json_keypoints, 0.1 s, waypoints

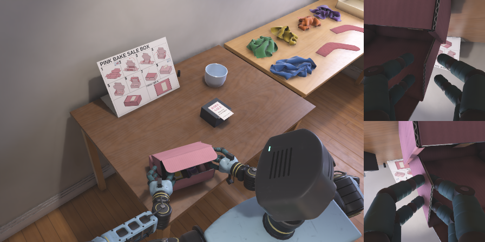R 503 -116 132, 90 32 -30, -29 95 14, 0, tips 19 -6 130, 19 9 131, -19 8 130, -19 -7 130. L 488 108 132, 90 -33 -30, 30 94 -14, 32, tips 18 26 131, 19 -22 132, -19 -22 132, -19 23 132. Base. Camera -85 322 1093, 61 -30 -73, -37 -93 7
{"right": {"points": [395.6, -154.6, 168.3, 506.2, -125.3, 130.5, 500.3, -106.4, 133.2], "thumb": [18.5, -5.9, 130.4], "index": [18.6, 8.6, 131.3], "middle": [-18.6, 8.0, 130.5], "ring": [-18.6, -6.8, 129.8]}, "left": {"points": [380.7, 147.5, 167.8, 495.9, 132.5, 128.2, 480.5, 83.8, 135.3], "thumb": [18.3, 25.6, 131.1], "index": [18.6, -22.2, 131.8], "middle": [-18.6, -22.2, 131.9], "ring": [-18.6, 23.5, 131.6]}, "base": [0.0, 0.0, 0.000]}

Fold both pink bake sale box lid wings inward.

{"right": {"points": [397.0, -155.2, 168.0, 507.5, -125.9, 130.3, 501.6, -107.0, 133.0], "thumb": [18.6, 1.2, 127.4], "index": [18.6, -4.3, 124.5], "middle": [-18.6, -3.7, 124.6], "ring": [-18.6, 3.6, 125.2]}, "left": {"points": [347.7, 155.9, 168.2, 468.1, 160.6, 125.4, 443.0, 76.5, 137.0], "thumb": [18.3, 42.6, 130.1], "index": [18.6, -39.6, 131.4], "middle": [-18.6, -40.5, 131.5], "ring": [-18.6, 40.5, 130.6]}, "base": [0.0, 0.2, 0.001]}
